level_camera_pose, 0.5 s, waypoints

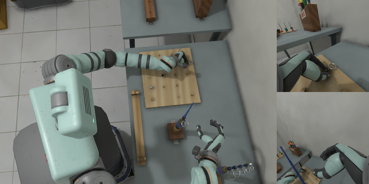R 232 895 202, -28 50 82, 95 1 32, 38, tips 13 14 104, 18 64 105, 4 65 105. L 254 1279 643, 57 82 -7, -13 0 -99, 1, tips 12 -28 105, 13 -48 106, 6 -36 59. Base. Camera 1305, 0 94 34, 100 0 0
R558724300472550582595501532038t500500500i500500500m500500500 L563820411557582493487500401001t500500500i500500500m500500500 B500500500

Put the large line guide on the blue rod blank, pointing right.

L563818411557582493487500401000t500493499i501507497m500500498
